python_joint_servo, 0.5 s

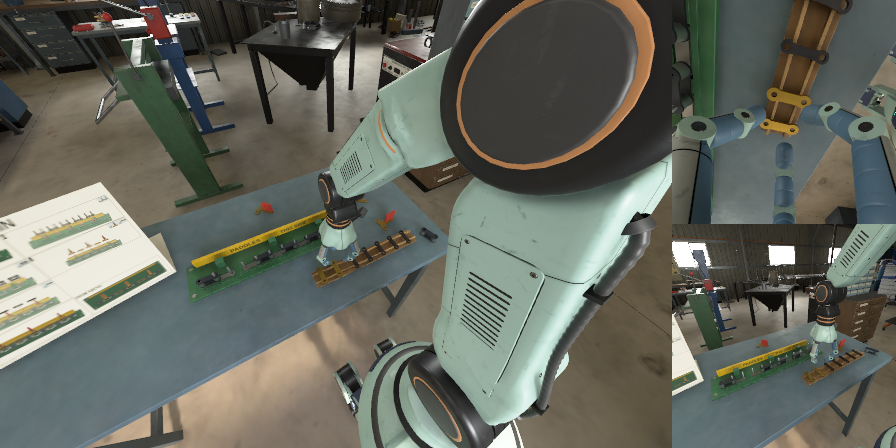R joints -2 5 131 5 36 -167, 325 23 89, -1 5 -100, -97 25 2, 38, tips 0 -27 147, 24 13 146, -23 14 146. Torso joints 261. Base. Head -28 52. Camera 40 175 643, 54 -29 -79, -47 -88 0
arm.servo_j([-0.030, 0.089, 2.284, 0.081, 0.627, -2.922])
arm.gripper.move(0.038)
arm.move_thumb(0.000, -0.027, 0.147)
arm.move_index(0.024, 0.013, 0.146)
arm.move_middle(-0.023, 0.014, 0.146)
torso.move(0.261)
base.move(0.000, 0.000, 0.000)
head.move(-0.489, 0.907)

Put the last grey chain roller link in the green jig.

arm.servo_j([0.352, 0.116, 2.272, 0.115, 0.629, -2.904])
arm.gripper.move(0.039)
arm.move_index(0.023, 0.013, 0.146)
